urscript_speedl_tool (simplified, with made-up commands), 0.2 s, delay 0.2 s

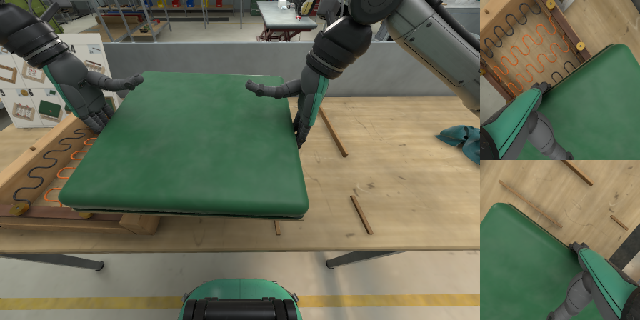R 54 219 293, -83 56 6, 56 83 0, 96, tips 15 -36 106, 21 130 107, 4 130 108, -12 131 104, -31 125 83. L -221 210 302, 83 56 -1, 56 -83 -4, 96, tips 15 36 106, 21 -130 107, 4 -130 109, -12 -131 104, -30 -124 84. Base. Head 0 38. Camera 412, 0 78 63, 100 0 0

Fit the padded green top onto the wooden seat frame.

right: speedl(in_tool([0.000, 0.000, 0.000, 0.00, 0.00, 0.00]), a=5)
right: rq_move(0)
right: set_thumb([0.000, 0.000, 0.000])
right: set_index([0.000, 0.000, 0.000])
right: set_middle([0.000, 0.000, 0.000])
right: set_ring([0.000, 0.000, 0.000])
right: set_little([0.000, 0.000, 0.000])
left: speedl(in_tool([0.000, 0.000, 0.000, 0.00, 0.00, 0.00]), a=5)
left: rq_move(0)
left: set_thumb([0.000, 0.000, 0.000])
left: set_index([0.000, 0.000, 0.000])
left: set_middle([0.000, 0.000, 0.000])
left: set_ring([0.000, 0.000, 0.000])
left: set_little([0.000, 0.000, 0.000])
set_base([0.000, 0.036, 0.00])
set_head([0.00, 0.00])
